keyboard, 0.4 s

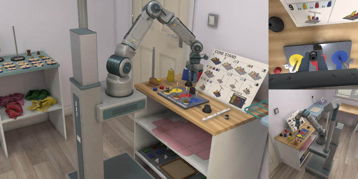R 386 667 1727, 0 100 0, 54 0 -84, 19. Base. Camera 1524, 0 39 92, 100 -1 0

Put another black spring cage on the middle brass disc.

> a75 r13 s58 x18
